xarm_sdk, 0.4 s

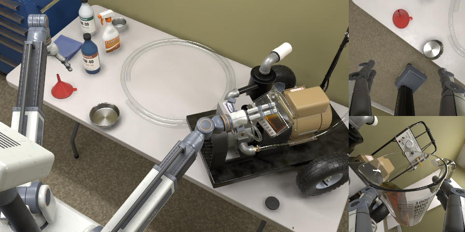R 751 -383 471, 77 -64 2, -33 -36 87, 112, tips 0 -69 146, 12 61 147, -12 59 147. L 581 514 356, 0 0 -100, 54 -84 0, 126, tips 0 75 145, 12 -74 147, -12 -74 147. Camera -203 -505 1554, 55 29 -79, 50 -86 4
right.set_servo_cartesian([750.7, -382.6, 471.0, 88.5, -29.4, 50.7])
right.set_gripper_position(758)
right.move_thumb(0.0, -69.3, 145.5)
right.move_index(11.5, 61.1, 147.1)
right.move_middle(-11.5, 59.4, 147.2)
left.set_servo_cartesian([580.6, 513.9, 356.0, 179.9, 0.2, 32.7])
left.set_gripper_position(850)
left.move_thumb(0.0, 75.1, 145.4)
left.move_index(11.5, -74.1, 146.5)
left.move_middle(-11.5, -74.1, 146.5)

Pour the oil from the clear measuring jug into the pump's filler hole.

right.set_servo_cartesian([752.0, -380.5, 471.9, 86.8, -26.4, 51.4])
right.set_gripper_position(657)
right.move_thumb(0.0, -36.3, 149.1)
right.move_index(11.5, 33.0, 148.0)
right.move_middle(-11.5, 30.5, 147.8)
left.set_servo_cartesian([580.5, 514.0, 356.0, 179.9, 0.2, 32.7])
